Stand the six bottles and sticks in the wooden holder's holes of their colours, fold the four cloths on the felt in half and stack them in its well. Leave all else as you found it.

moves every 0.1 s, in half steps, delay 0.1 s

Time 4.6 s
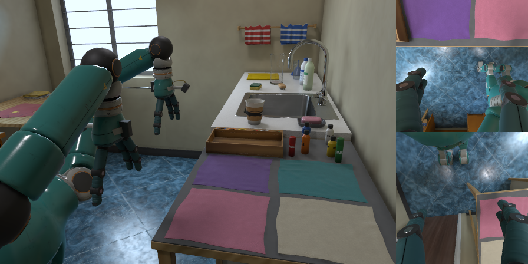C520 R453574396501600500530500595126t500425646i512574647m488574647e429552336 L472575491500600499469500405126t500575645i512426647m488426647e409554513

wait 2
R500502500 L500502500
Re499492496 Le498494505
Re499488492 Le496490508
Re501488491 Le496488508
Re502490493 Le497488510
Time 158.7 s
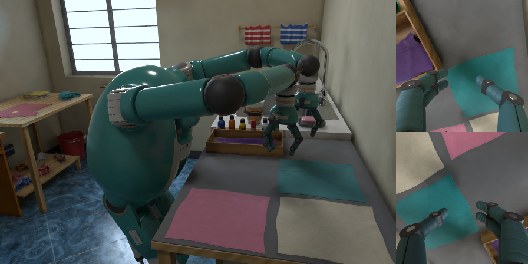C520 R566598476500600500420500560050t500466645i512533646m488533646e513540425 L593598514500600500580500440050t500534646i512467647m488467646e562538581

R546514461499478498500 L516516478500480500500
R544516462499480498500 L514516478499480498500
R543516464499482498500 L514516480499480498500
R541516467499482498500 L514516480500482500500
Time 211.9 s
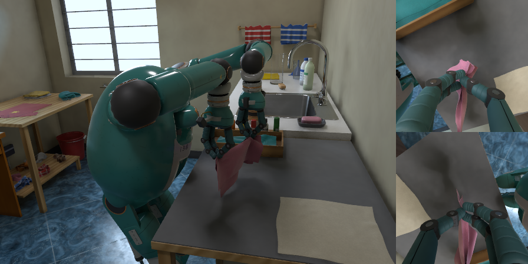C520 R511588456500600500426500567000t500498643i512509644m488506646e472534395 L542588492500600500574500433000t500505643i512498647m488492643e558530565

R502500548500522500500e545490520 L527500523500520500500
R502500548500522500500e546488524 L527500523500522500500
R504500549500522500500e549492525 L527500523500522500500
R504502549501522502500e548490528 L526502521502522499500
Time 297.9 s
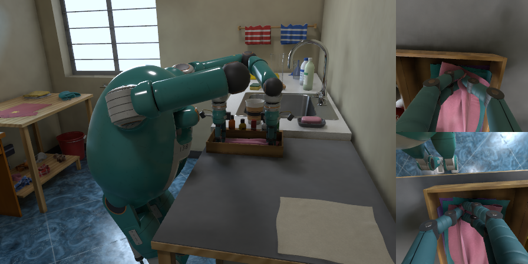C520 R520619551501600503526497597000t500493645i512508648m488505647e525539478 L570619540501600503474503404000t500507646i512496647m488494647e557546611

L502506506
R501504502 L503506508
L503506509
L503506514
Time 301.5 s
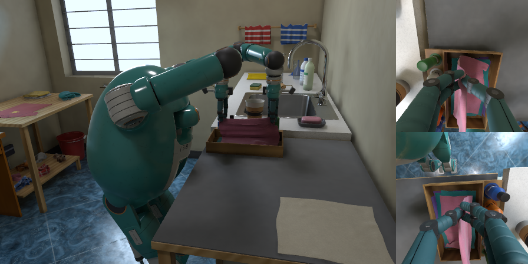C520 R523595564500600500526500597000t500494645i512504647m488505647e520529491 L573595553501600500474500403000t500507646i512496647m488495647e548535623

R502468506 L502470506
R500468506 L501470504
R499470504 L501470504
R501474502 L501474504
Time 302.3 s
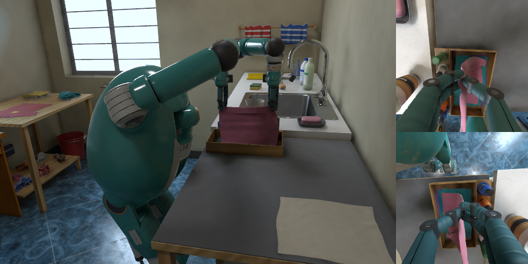C520 R523583566500600500526500597000t500494645i512504647m488505647e518524492 L573584554501600500474500403000t500507646i512496647m488495647e546532624

R500498500
L500500500500500500500
hold
hold
hold
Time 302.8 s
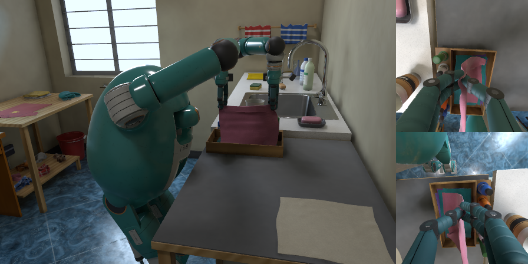C520 R523583566500600500526500597000t500494645i512504647m488505647e518524492 L573583554500600500474500403000t500507646i512496647m488495647e546532624

R501504504 L501504504
R503508508 L503508508
R504512511 L503512509
R504512511 L503512509
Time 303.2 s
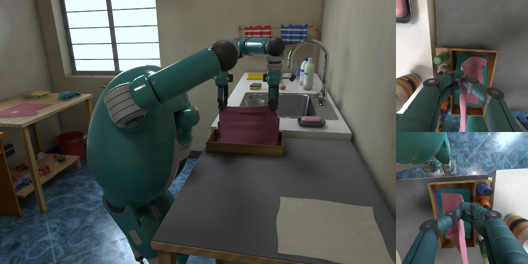C520 R524584567500600500526500597000t500494645i512504647m488505647e518525493 L574585556500600500474500403000t500507646i512496647m488495647e546533625

R503514509e498502511 L503514509
R503516509 L503514508
R503516508 L503514508
R503514508 L504514505
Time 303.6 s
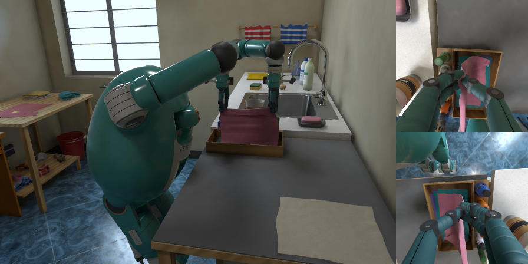C520 R524588569500600500526500597000t500494645i512504647m488505647e517526496 L574588557500600500475500403000t500507646i512496647m488495647e545534626

R502516506 L501516504
R501518504 L501516504
R501518502 L501516502e498496501
R500516500 L500516500e499496498
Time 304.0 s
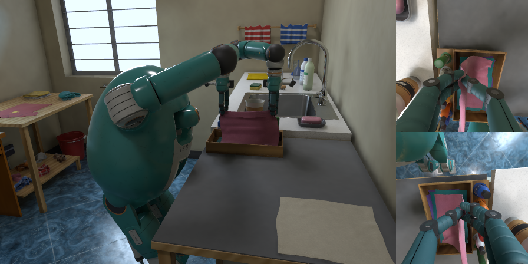C520 R525591570500600500526500597000t500494645i512504647m488505647e518529497 L575591558500600500475500403000t500507646i512496647m488495647e545534627

R499514496 L498514494e503504497
R497514491 L498514488498500501500
R496514482498500501500 L495514480496500501500
R497514478496500501500 L494514477496500501500
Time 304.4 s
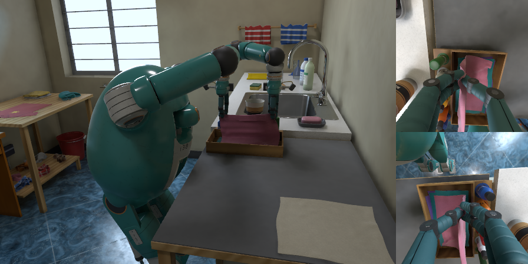C520 R524595568500600499526501597000t500494645i512504647m488505647e519529495 L574595556500600499475499403000t500507646i512496647m488495647e546536626

R495514479494500502500 L494514477496500501500
R494516481494500502500 L494516477494500502500
R496516482494500502500 L493516479494500500500
R496516482494500502500 L494516481494500500500
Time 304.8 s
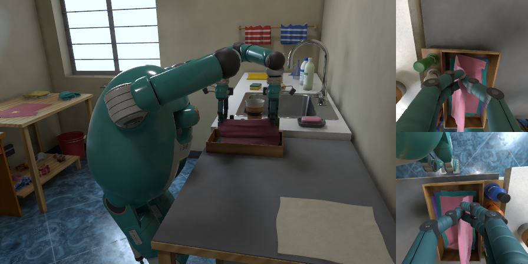C520 R523598564499600495526505597000t500494645i512504647m488505647e520531493 L573598551499600495475495403000t500507646i512496647m488495647e548537624

R494516483494500500500 L495516480494500502500
R496518482494500500500 L495518480494500502500
R496518482494500502500 L496518482494500502500
R494518483494500502500 L497518484494500502500
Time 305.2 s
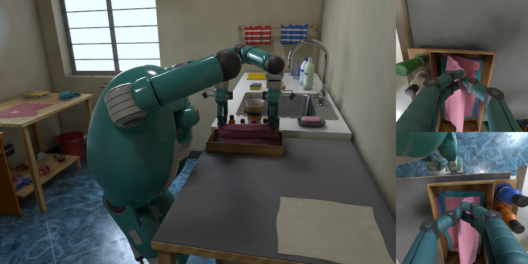C520 R522602560498600491526509596000t500494645i512504647m488505647e520532492 L572602546498600491475490404000t500507646i512496647m488495647e549539623

R495518485494500502500 L496518482494500500500
R497518484494500502500 L494518483492500501500
R497518484492500503500 L495518485492500503500
R497518484492500503500 L495518487494500502500
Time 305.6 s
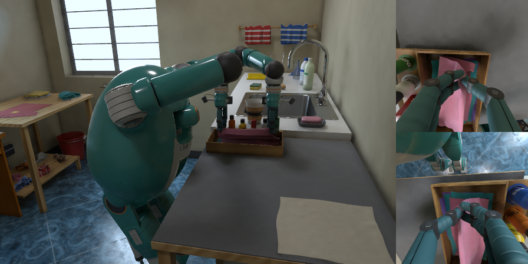C520 R521606556496599486525514596000t500494645i512504647m488505647e521534491 L571606543496599486475485404000t500507646i512496647m488495647e550542622

R495520487492500503500 L497520486494500502500
R495520487494500500500 L497520486492500503500
R495518487494500500500 L496518489492500503500
R495516487492500503500e499500504 L495516487492500501500
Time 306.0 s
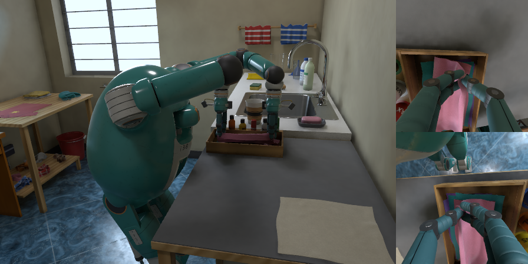C520 R520610553496598481525519595000t500494645i512504647m488505647e521536492 L570610540495598481475480405000t500507646i512496647m488495647e551544622

R498516488492500503500 L495516487494500500500e503504497
R498516488494500502500 L498516488494500502500e503502497
R497516491496500501500 L498514488494500502500
R497516492496500501500 L497518492496500501500
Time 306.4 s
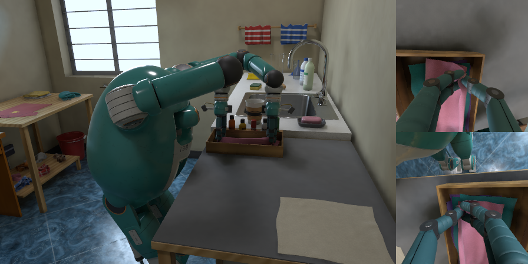C520 R519614550494597477525524594000t500494645i512504647m488505647e522537493 L569614537494597476475475406000t500507646i512496647m488495647e552546621

R499514496 L499514496
R499512498 L499512498498500501500
R501512502 L501512502
R501510504 L501512504
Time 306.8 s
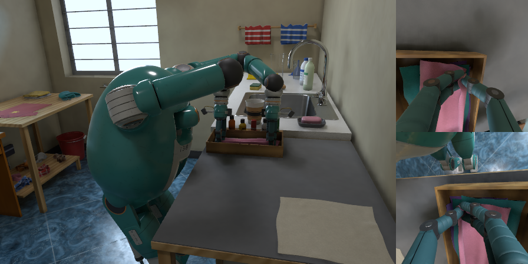C520 R519616550493597476525525594000t500494645i512504647m488505647e522539493 L569616536493597475475474407000t500507646i512496647m488495647e552547622

R502508506 L502510506
R502508506 L502508506
hold
L501502502
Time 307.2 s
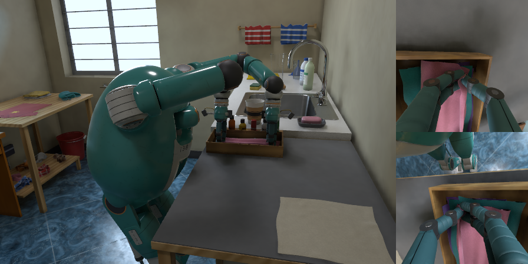C520 R520618551493597476525525594000t500494645i512504647m488505647e522540494 L569618537494597475476474407000t500507646i512496647m488495647e551548622

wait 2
R501496502 L501494502502500499500
R501490504502500499500 L502488506
R502486506 L503484508504500499500
R502484506504500499500 L501484508
